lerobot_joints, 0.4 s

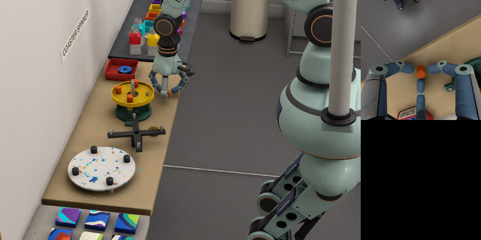R joints 0 39 114 0 20 -39, 433 3 811, 1 0 -100, 78 63 1, 31, tips 0 -23 133, 20 12 133, -20 12 133. Torso joints 291. Base. Camera -41 1542 1840, 22 -79 -57, -96 -28 2
{"j1.pos": -0.3, "j2.pos": 38.8, "j3.pos": 113.8, "j4.pos": 0.1, "j5.pos": 20.0, "j6.pos": -38.9, "grip.pos": 22, "thumb_x.pos": 0.0, "thumb_y.pos": -23.5, "thumb_z.pos": 132.9, "index_x.pos": 20.2, "index_y.pos": 12.0, "index_z.pos": 132.6, "middle_x.pos": -20.5, "middle_y.pos": 11.7, "middle_z.pos": 132.7, "t1.pos": 290.7, "forward.pos": 0.0, "left.pos": 0.0, "turn_left.pos": 0.0}

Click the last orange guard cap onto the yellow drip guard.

{"j1.pos": -0.4, "j2.pos": 38.7, "j3.pos": 113.9, "j4.pos": 0.1, "j5.pos": 19.9, "j6.pos": -38.8, "grip.pos": 14, "thumb_x.pos": 0.0, "thumb_y.pos": -18.5, "thumb_z.pos": 132.9, "index_x.pos": 16.2, "index_y.pos": 9.0, "index_z.pos": 132.6, "middle_x.pos": -15.5, "middle_y.pos": 8.7, "middle_z.pos": 132.8, "t1.pos": 290.7, "forward.pos": 0.1, "left.pos": 0.0, "turn_left.pos": 0.0}
